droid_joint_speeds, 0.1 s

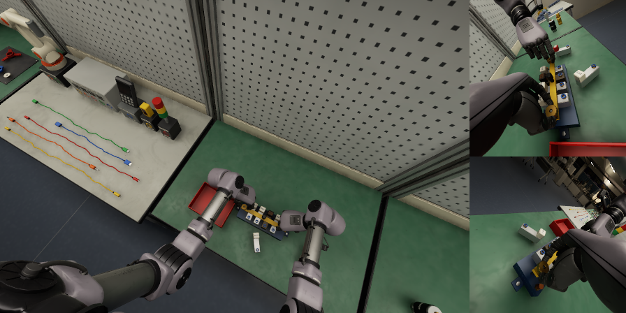R joints 16 -9 65 28 -91 -113, 416 -98 908, 6 4 -100, -39 92 2, 9, tips 15 29 124, 22 63 125, 5 43 66, -12 41 58, -27 38 53. L joints 8 -10 75 27 -77 -71, 415 89 908, -13 -3 -99, -34 94 2, 9, tips 14 -30 124, 22 -64 125, 5 -44 65, -12 -41 57, -27 -38 53. Torso joints 714. Base. Camera 215 29 1806, 39 21 -90, 47 -88 0

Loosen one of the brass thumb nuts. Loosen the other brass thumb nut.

[0.55, -0.04, -0.97, -0.27, -0.47, -1.95, 1.00, 0.000, -0.016, 0.008, 0.000, 0.000, 0.000, 0.000, 0.000, 0.000, 0.000, 0.000, 0.000, 0.000, 0.000, 0.000, -0.39, -0.04, 0.37, -0.26, 0.74, 1.90, 1.00, 0.002, 0.017, 0.006, 0.000, -0.012, 0.008, 0.000, 0.000, 0.000, 0.000, 0.000, 0.000, -0.001, -0.009, -0.010, 0.000, 0.000, 0.000, 0.00]
